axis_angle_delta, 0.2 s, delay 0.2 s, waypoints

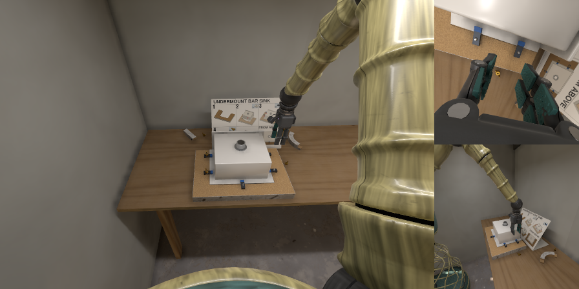R 707 -547 1025, 0 1 -100, 96 -28 0, 44. Base. Head -19 41. Camera 131 -28 1609, 71 -24 -66, -32 -95 0

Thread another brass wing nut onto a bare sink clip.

position: -2.3 -3.6 -5.0; rotation: -0.01 -0.03 1.00 17.5
base: 0.0 0.0 0.0
head: 0.5 0.5
